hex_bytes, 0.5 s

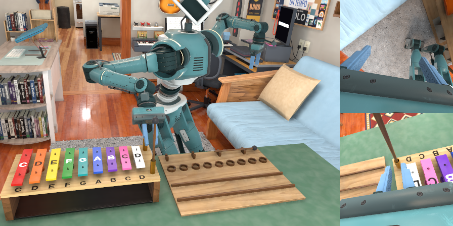R -33 502 871, 18 67 -72, -97 0 -24, 22. L 517 410 1668, 0 100 0, -51 0 -86, 110. Base. Camera 704, 3 41 91, 100 -6 0

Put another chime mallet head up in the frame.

7548196C67F581C7F3CDE800800800800800800000800800800
